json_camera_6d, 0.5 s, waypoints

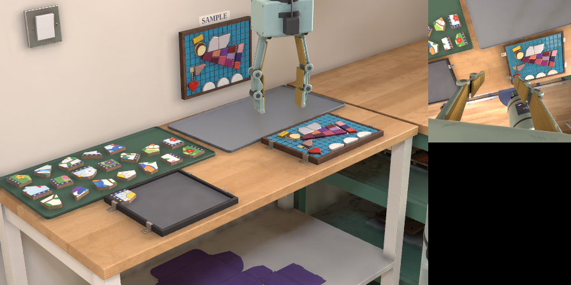R 154 -100 1664, 2 92 39, 94 -15 31, 90. Camera 723, -2 -92 -39
{"arm": {"position": [0.154, -0.100, 1.664], "rotation": [-0.341, -0.363, 0.867, 0.940, -0.152, 0.306], "gripper": 0.090}}

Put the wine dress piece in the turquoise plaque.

{"done": true}
